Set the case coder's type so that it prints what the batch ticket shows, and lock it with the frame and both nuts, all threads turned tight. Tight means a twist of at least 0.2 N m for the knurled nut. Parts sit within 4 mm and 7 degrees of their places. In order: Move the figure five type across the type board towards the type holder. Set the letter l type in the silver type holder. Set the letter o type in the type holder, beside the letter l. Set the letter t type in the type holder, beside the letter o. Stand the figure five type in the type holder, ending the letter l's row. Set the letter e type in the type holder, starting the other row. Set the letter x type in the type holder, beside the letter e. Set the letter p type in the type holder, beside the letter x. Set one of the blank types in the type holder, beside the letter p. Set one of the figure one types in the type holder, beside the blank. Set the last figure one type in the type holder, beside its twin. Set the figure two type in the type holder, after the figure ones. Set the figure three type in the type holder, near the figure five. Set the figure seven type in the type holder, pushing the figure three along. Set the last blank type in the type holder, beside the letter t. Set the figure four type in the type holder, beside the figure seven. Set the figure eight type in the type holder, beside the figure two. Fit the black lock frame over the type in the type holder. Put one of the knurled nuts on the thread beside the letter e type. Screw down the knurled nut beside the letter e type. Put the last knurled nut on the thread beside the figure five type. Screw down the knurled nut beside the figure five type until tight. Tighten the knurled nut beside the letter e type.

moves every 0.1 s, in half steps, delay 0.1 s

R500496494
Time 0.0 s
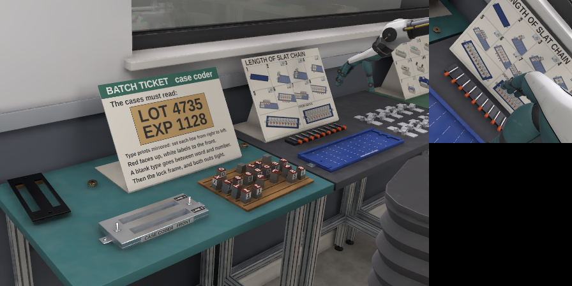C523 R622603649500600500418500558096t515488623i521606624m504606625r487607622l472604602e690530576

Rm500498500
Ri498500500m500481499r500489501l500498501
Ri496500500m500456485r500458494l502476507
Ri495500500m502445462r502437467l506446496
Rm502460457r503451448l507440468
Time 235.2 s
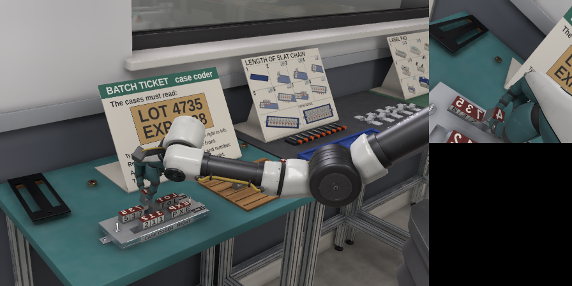C523 R465636508491599510435487575006t515532624i516560625m507545563r490542556l478542551e562596461

R503496499502502501500
R504498502502504501500
R504500502502508501500
R504502502
R503506499
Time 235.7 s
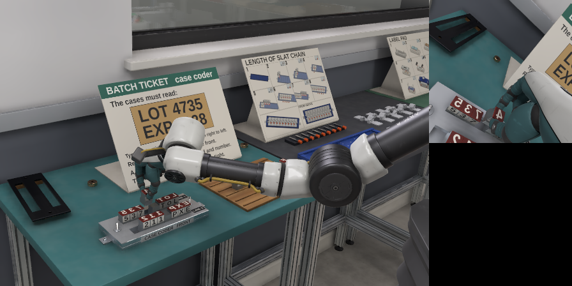C523 R465636509491599511438486577006t515532624i516560625m507545563r490542556l478542551e561596460

R503510497
R503510497
R502508496
R501508498
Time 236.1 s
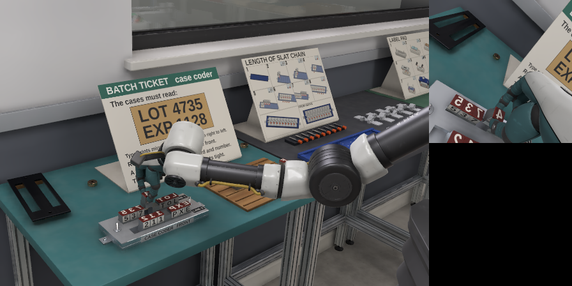C523 R465639509491599511438486577006t515532624i516560625m507545563r490542556l478542551e562596460

R501508498
R503508499
R503508497
R503508497
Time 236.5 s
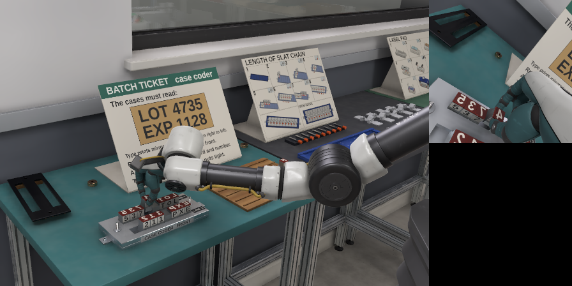C523 R465641509491599511438486577006t515532624i516560625m507545563r490542556l478542551e561596460

R502508496
R502506496498500499500
R503502497494500498500t503519494r500501499
R503500499492500494500
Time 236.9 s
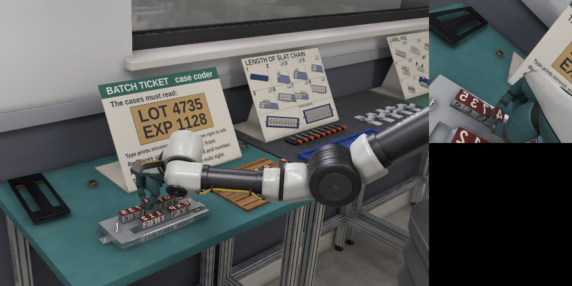C523 R465644509492599510438487577006t515532624i516560625m507545563r490542556l478542551e561596460

R498502504488500488500
R497504503486500488500
R498504504489500491500
R501502503493500495500
